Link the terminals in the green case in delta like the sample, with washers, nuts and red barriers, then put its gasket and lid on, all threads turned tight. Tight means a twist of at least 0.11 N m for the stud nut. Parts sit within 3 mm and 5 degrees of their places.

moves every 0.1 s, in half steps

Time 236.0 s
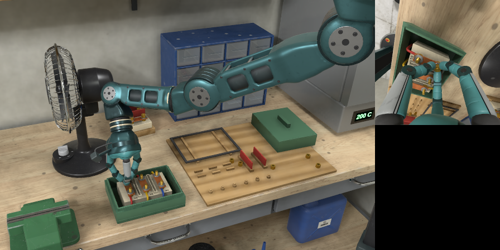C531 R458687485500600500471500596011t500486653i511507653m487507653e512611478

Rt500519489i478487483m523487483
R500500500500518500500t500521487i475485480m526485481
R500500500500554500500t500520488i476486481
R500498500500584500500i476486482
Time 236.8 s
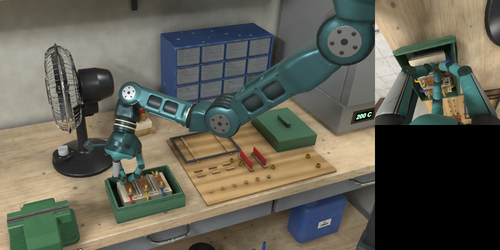C531 R458687485500600500538500593008t500488652i510506652m488507652e525628474

R500498498500502500500
hold
hold
Rt500511494i486492491m515491491
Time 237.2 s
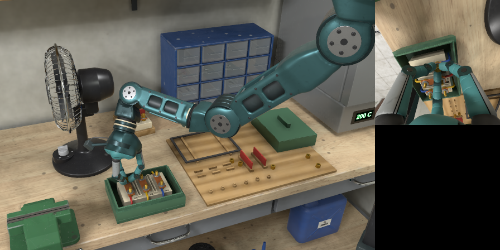C531 R458687485500600500538500592008t500488652i510506652m488507652e526628474

Rt500501499i498499499m502499499
Rt500499500i501500500m499500500
Rt500499500i501500500m499501500
R500500500t500498500i501500500m499501500
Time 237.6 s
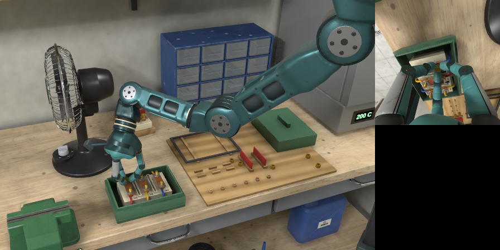C531 R458687484500600500538500592013t500486652i513507653m486508653e526628474

Rt500497499i501501499m499501499
Rt500492500i507504499m494504499
Rt500492501i508505500m493504500
Ri506503501m495503501
